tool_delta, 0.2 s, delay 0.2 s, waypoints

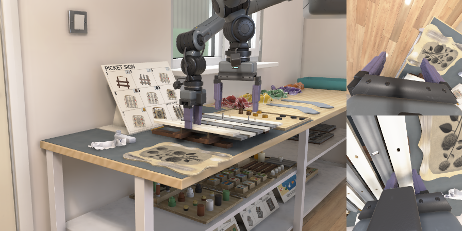R 70 284 1336, 0 100 0, -64 0 -77, 42. L 175 173 1052, 0 100 0, -91 0 41, 94. Base. Camera 354, 0 19 98, 100 0 0

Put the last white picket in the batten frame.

R500499507500500499488 L500499500 B500500500
